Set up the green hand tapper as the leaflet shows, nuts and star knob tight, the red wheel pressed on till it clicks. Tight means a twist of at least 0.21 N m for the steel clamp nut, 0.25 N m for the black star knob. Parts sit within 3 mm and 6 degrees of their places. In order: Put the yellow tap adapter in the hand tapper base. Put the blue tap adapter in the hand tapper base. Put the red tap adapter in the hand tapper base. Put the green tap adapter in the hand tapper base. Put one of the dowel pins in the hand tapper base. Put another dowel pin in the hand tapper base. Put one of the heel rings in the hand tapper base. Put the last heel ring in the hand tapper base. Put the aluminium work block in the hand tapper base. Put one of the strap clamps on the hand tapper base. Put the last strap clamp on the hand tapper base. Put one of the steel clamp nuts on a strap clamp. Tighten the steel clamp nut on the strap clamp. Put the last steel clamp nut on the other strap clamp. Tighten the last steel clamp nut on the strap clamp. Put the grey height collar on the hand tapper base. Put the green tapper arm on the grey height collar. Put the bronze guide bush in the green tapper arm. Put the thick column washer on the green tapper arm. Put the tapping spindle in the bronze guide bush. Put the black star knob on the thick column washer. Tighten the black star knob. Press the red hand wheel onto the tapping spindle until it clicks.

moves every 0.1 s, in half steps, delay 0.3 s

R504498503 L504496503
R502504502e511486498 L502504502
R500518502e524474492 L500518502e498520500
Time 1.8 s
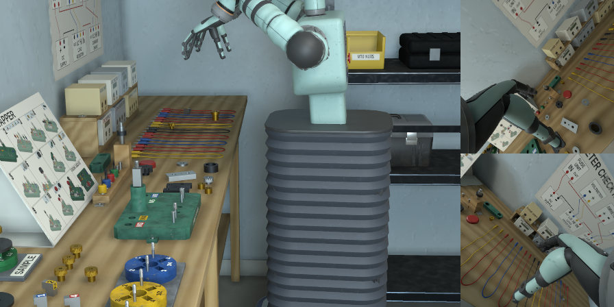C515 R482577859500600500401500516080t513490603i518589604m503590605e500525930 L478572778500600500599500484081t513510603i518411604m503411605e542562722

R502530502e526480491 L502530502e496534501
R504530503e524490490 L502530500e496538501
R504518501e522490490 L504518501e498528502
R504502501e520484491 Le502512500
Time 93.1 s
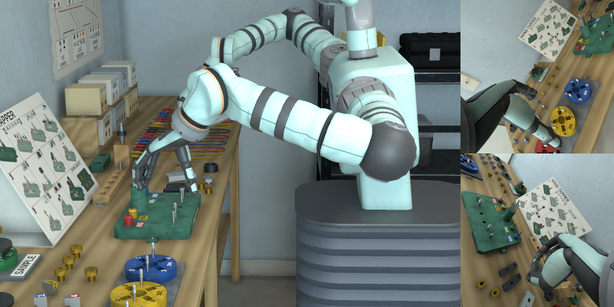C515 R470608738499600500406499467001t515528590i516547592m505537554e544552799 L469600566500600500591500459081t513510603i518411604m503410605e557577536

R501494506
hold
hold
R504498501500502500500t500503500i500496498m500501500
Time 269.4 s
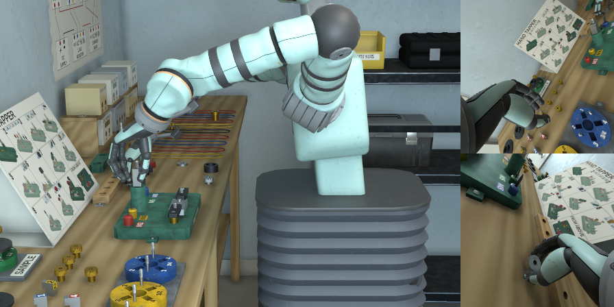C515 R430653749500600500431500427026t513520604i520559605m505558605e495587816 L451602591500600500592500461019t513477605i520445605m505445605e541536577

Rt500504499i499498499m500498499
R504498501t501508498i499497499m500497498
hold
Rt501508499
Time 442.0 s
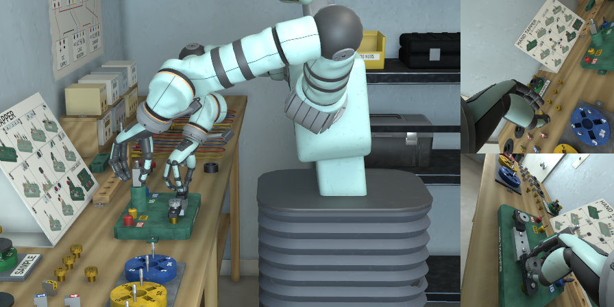C515 R465640694500600500423500437014t508523604i525549607m500549605e470576781 L451602590499600500592501461019t513477605i520445605m505445605e541536577

R502496498500500500500t502510498i497492498m497496499
R516496493t504487504i503502500m495505502
R519496495t504483505i504505501m496504502
Rt504483505i503506501m496504501
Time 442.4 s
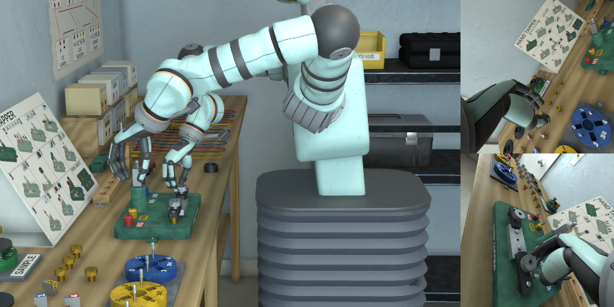C515 R462640695499600500422500438000t506537599i521548606m506544602e470575781 L450602591500600500592500461019t513477605i520445605m505445605e541536577

R516500499500500498500t505482505i502504500m497504500
Rt505477506i499507499m499507501
Rt510468506i499513499m501513501
Rt512462505i497512499m503513501
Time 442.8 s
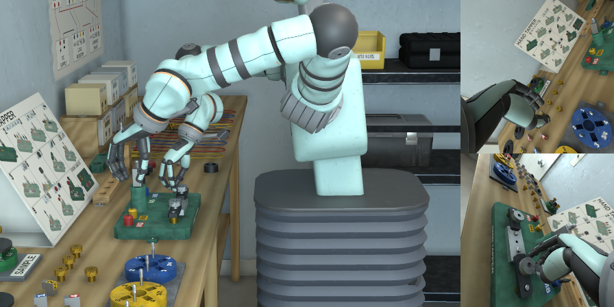C515 R462639694499600500422499438001t504537599i524552607m501549604e470575780 L450602591500600500592500461019t513477605i520445605m505445605e541535577

Rt515458504i498507499m504509500
Rt517456502i497502499
Rt519454500m503502500
Rt521452498i498500500m502501500
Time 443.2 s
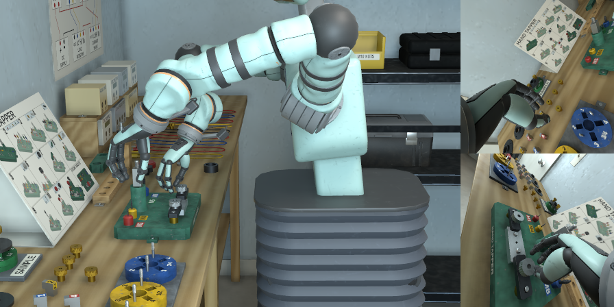C515 R462639694499600501422500438015t504534599i524563606m501560605e470575780 L450602591500600500592500461019t513477605i520445605m505445605e541535577

Rt523451497
Rt522452496
Rt519453496
Rt518455496
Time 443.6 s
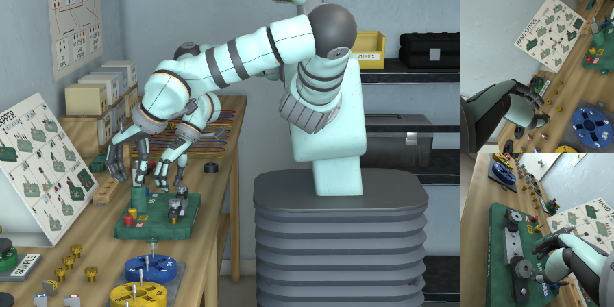C515 R461639693499600501422500437024t505528602i521565605m505565605e470574780 L450603591500600500592500461019t513477605i520445605m505445605e541535578

Rt517456496
R521508508t517456496i500501500m500501500
R514504513t517457497
R512504512t515458497
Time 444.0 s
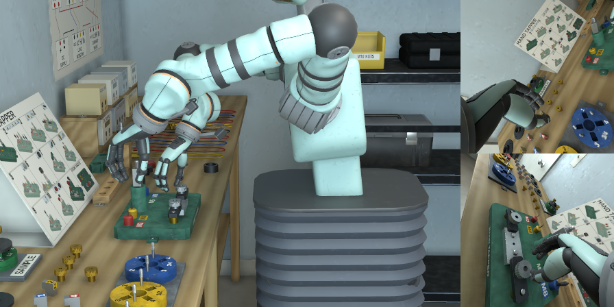C515 R461638693499600501422500437025t505527603i520565606m505565605e470574780 L450603591500600500592500461019t513477605i520445605m505445605e542535578

Rt513460497
Rt512463497
R521506506500500500500t511465497
Rt510466497
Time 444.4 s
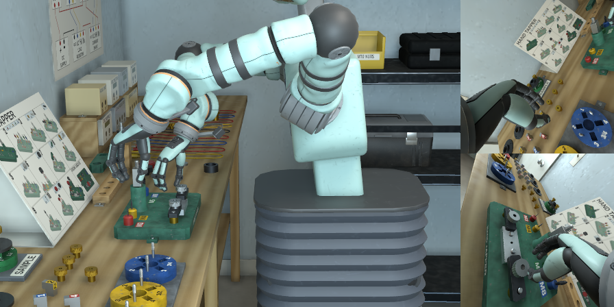C515 R460638694499600501422500437027t510526604i520566606m505566605e470574781 L450602591500600500592500461019t513477605i520445605m505445605e542535578

R522504504t507468498
Rt507470498
Rt501499500
Rt498513502
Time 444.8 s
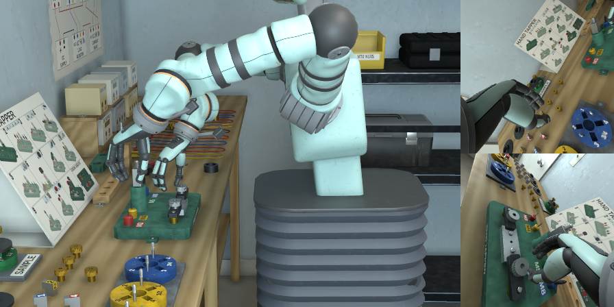C515 R461639695500600501422500437049t515504604i520566606m505566605e470574781 L450602591500600500592500461019t513476605i520445605m505445605e541535578

Rt497515502
Rt498511501
Rt497506500
Rt498502500i500499500m500499500
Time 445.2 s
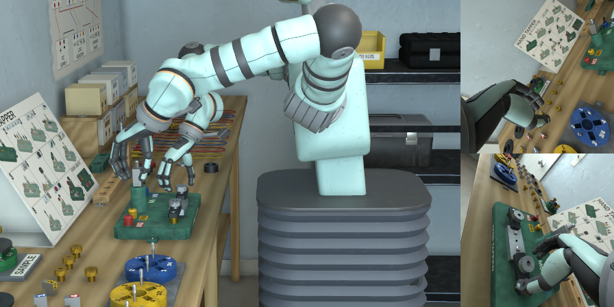C515 R462639695499600501422500437046t515507604i520566606m505566605e470575781 L451602591500600500592500461019t513477605i520445605m505445605e541536577

R506498501500494500500t499501500i500498500
R506498499500488500500t500508499i500494499m500495499
R506498499498482500500t500501500i500499500m500499500e503492505
R509500498498478500500t500501500i500501500
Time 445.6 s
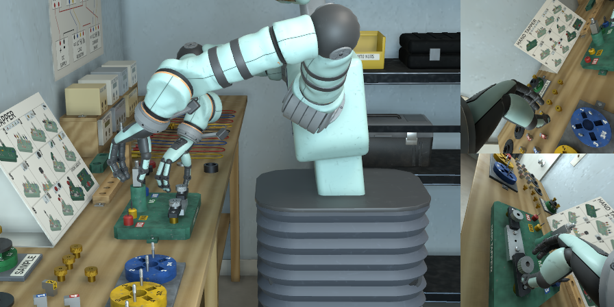C515 R462639695499600501423500436040t513512604i520565606m505565605e470575781 L451602591500600500592500461019t513477605i520445605m505445605e541535577

R509500498500474500500m500502501
R509498498500472500500
R509498498498476500500
R508498499498482498500
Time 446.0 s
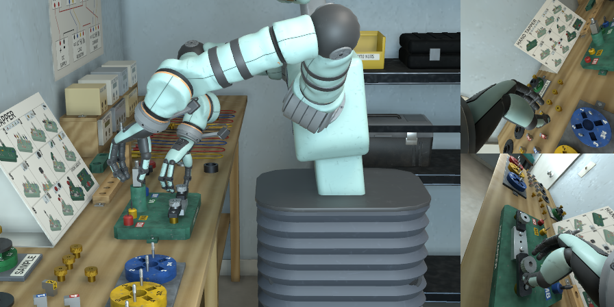C515 R463640694499600500433500426037t513514604i520564605m505564605e471573782 L450602591500600500592500461019t513477605i520445605m505445605e541535577

R506498501500488498500
R504498501500494500500
hold
hold
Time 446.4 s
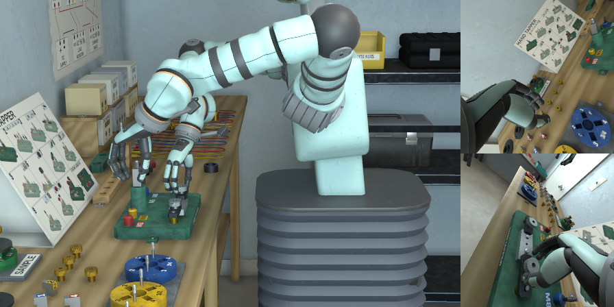C515 R465640693500600500447500415037t513514604i520564605m505565605e471572784 L451602591500600500592500461019t513477605i520445605m505445605e541535577

hold
Rt500504500i500495500m500495500
Rt500505500
Ri500495500m500494500
Rt500499500i500495500m500494500
Ri500495500m500494500
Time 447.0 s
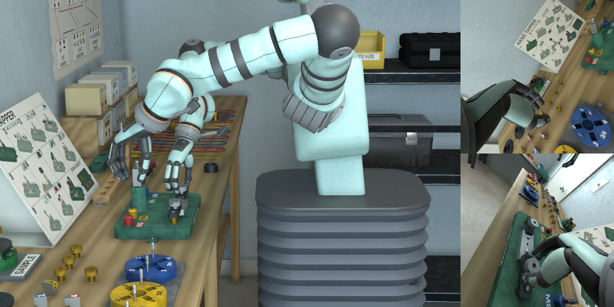C515 R465640693500600500447500415032t513516604i520561605m505561606e472572784 L451602591500600500592500461019t513477605i520445605m505445605e541535577

Ri500495500m500494500
Ri500495500m500494500
Ri500495500m500494500
Ri500495500m500499499
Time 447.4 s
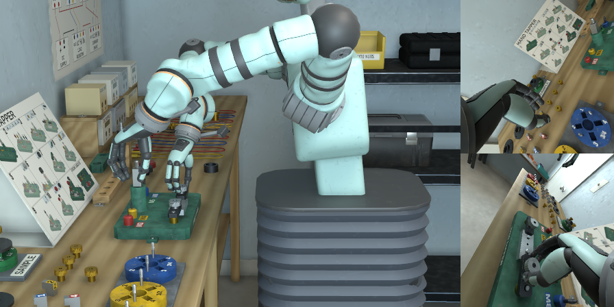C515 R465640693500600500447500415027t513516604i520556605m505555606e472572784 L451602591500600500592500461019t513477605i520445605m505445605e541535577

Ri500494500m500500499
Rt500505499i499498499m500496498
Rt501519496i498492497m499489496
Rt503530491i497486494m499484493
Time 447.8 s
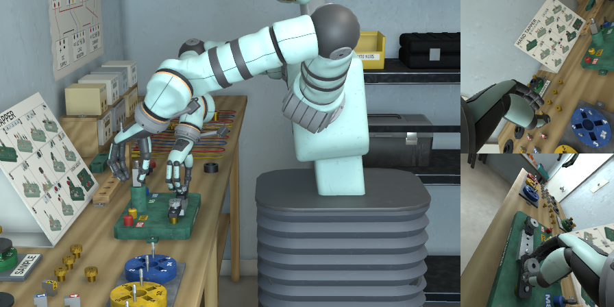C515 R465640693500600500447500415024t513515604i521551606m505553605e471572784 L450602591500600500592500461019t513477605i520445605m505445605e541535577

Rt504536486i497482492m499481490
Rt502530489i498484493m499483492
Rt501524492i498487494m500486493
Rt501526491i497486494
hold
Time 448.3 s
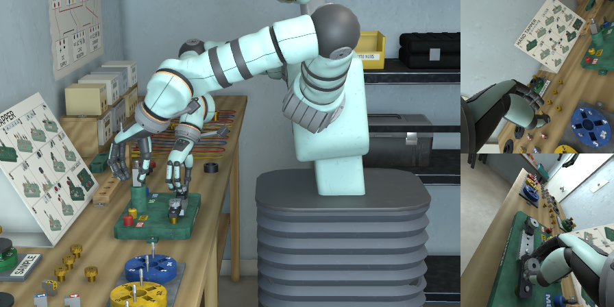C515 R465640693500600500448500415019t513519604i520550605m504551605e472573784 L451602591500600500592500461019t513477605i520445605m505445605e541535577

Rt501530489i496484494m501486493
R504496499500502500500t501535485i496482492m499483491
R504496501500514500500
R502498502500522500500
